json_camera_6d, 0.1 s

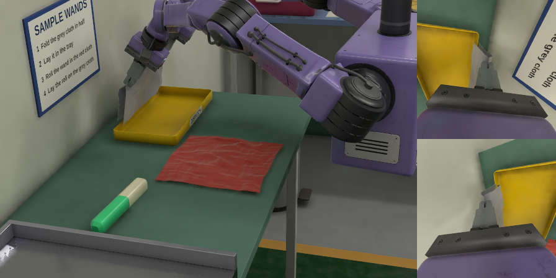R -135 -247 1923, -49 70 52, 82 57 0, 2. L -201 -152 1735, -49 70 52, -82 -57 0, 2. Base. Camera 1559, -4 -90 -43
{"right": {"position": [-0.135, -0.247, 1.923], "rotation": [0.298, -0.425, 0.855, 0.822, 0.570, -0.003], "gripper": 0.002}, "left": {"position": [-0.201, -0.152, 1.735], "rotation": [-0.299, 0.423, -0.855, -0.819, -0.574, 0.002], "gripper": 0.002}, "base": [0.000, 0.000, 0.000]}

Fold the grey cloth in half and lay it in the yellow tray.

{"right": {"position": [-0.141, -0.244, 1.927], "rotation": [0.297, -0.426, 0.855, 0.814, 0.581, 0.007], "gripper": 0.003}, "left": {"position": [-0.207, -0.150, 1.739], "rotation": [-0.298, 0.421, -0.857, -0.810, -0.586, -0.006], "gripper": 0.003}, "base": [0.000, 0.000, 0.000]}
